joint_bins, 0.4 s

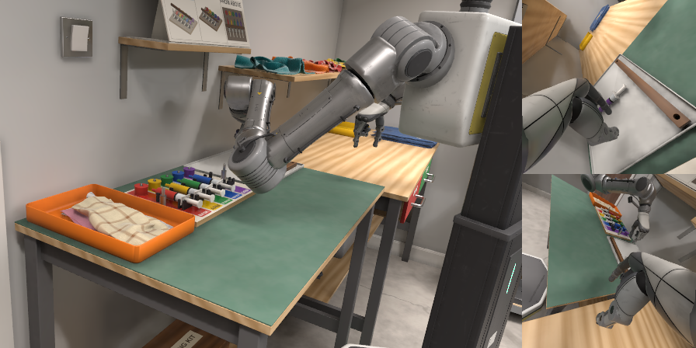R joints 98 80 -143 130 -33 0 99, 408 -223 130, 0 0 -100, 34 94 0, 47, tips 12 8 134, 16 94 136, 7 47 81, -11 43 71. L joints 26 34 -25 115 52 -78 -28, 610 173 87, 22 8 -97, -32 95 0, 16, tips 15 -28 134, 17 -74 135, 7 -47 80, -11 -44 71. Torso joints 758. Base. Camera -400 1083 434, 68 -68 -29, -68 -73 11

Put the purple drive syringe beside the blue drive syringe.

128 128 128 128 128 128 128 115 128 128 128 128 128 128 128 128 128 128 128 128 145 104 109 100 107 137 129 38 128 128 128 128 128 128 128 128 128 128 128 128 128 128 128 128
